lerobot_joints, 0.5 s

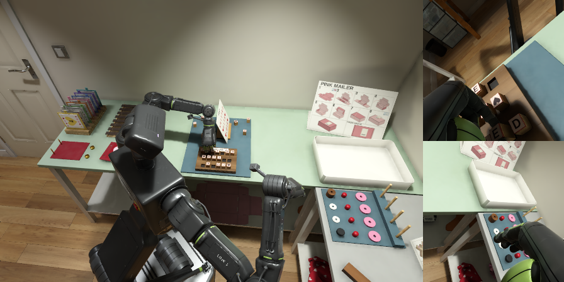R joints 32 83 9 125 87 -97 34, 360 -375 291, 0 0 -100, 100 0 0, 96, tips 15 -12 123, 21 106 124, 4 106 125, -13 107 122, -28 104 102. L joints 85 45 -94 95 117 -79 -91, 420 163 63, 12 3 -99, 70 70 11, 7, tips 16 -31 124, 16 -61 125, 7 -45 63, -10 -43 56, -22 -42 51. Torso joints 347. Base. Camera -138 -607 1107, 42 55 -72, 78 -62 -2
{"right_j1.pos": 31.9, "right_j2.pos": 83.4, "right_j3.pos": 9.2, "right_j4.pos": 124.9, "right_j5.pos": 87.0, "right_j6.pos": -97.1, "right_j7.pos": 33.9, "right_grip.pos": 100, "right_thumb_x.pos": 14.9, "right_thumb_y.pos": -12.0, "right_thumb_z.pos": 123.1, "right_index_x.pos": 21.1, "right_index_y.pos": 105.6, "right_index_z.pos": 124.2, "right_middle_x.pos": 3.9, "right_middle_y.pos": 106.3, "right_middle_z.pos": 125.3, "right_ring_x.pos": -12.6, "right_ring_y.pos": 106.7, "right_ring_z.pos": 121.6, "right_little_x.pos": -28.2, "right_little_y.pos": 104.4, "right_little_z.pos": 102.2, "left_j1.pos": 85.4, "left_j2.pos": 45.0, "left_j3.pos": -93.6, "left_j4.pos": 94.6, "left_j5.pos": 117.2, "left_j6.pos": -79.1, "left_j7.pos": -91.3, "left_grip.pos": 7, "left_thumb_x.pos": 15.7, "left_thumb_y.pos": -30.9, "left_thumb_z.pos": 124.0, "left_index_x.pos": 15.5, "left_index_y.pos": -60.7, "left_index_z.pos": 124.9, "left_middle_x.pos": 6.6, "left_middle_y.pos": -45.0, "left_middle_z.pos": 62.8, "left_ring_x.pos": -9.9, "left_ring_y.pos": -43.3, "left_ring_z.pos": 55.6, "left_little_x.pos": -21.9, "left_little_y.pos": -42.0, "left_little_z.pos": 50.5, "t1.pos": 346.9, "forward.pos": 0.0, "left.pos": 0.0, "turn_left.pos": 0.0}

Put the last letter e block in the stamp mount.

{"right_j1.pos": 31.8, "right_j2.pos": 83.3, "right_j3.pos": 9.3, "right_j4.pos": 124.9, "right_j5.pos": 86.9, "right_j6.pos": -97.2, "right_j7.pos": 33.9, "right_grip.pos": 100, "right_thumb_x.pos": 14.9, "right_thumb_y.pos": -12.0, "right_thumb_z.pos": 123.1, "right_index_x.pos": 21.1, "right_index_y.pos": 105.6, "right_index_z.pos": 124.3, "right_middle_x.pos": 3.9, "right_middle_y.pos": 106.3, "right_middle_z.pos": 125.3, "right_ring_x.pos": -12.6, "right_ring_y.pos": 106.7, "right_ring_z.pos": 121.6, "right_little_x.pos": -28.2, "right_little_y.pos": 104.3, "right_little_z.pos": 102.2, "left_j1.pos": 81.8, "left_j2.pos": 47.7, "left_j3.pos": -91.4, "left_j4.pos": 94.2, "left_j5.pos": 119.6, "left_j6.pos": -76.7, "left_j7.pos": -97.2, "left_grip.pos": 0, "left_thumb_x.pos": 17.0, "left_thumb_y.pos": -43.9, "left_thumb_z.pos": 120.3, "left_index_x.pos": 17.4, "left_index_y.pos": -49.2, "left_index_z.pos": 121.2, "left_middle_x.pos": 6.6, "left_middle_y.pos": -44.5, "left_middle_z.pos": 63.1, "left_ring_x.pos": -10.2, "left_ring_y.pos": -42.7, "left_ring_z.pos": 55.8, "left_little_x.pos": -21.1, "left_little_y.pos": -41.1, "left_little_z.pos": 51.2, "t1.pos": 346.9, "forward.pos": 0.1, "left.pos": 0.0, "turn_left.pos": 0.0}
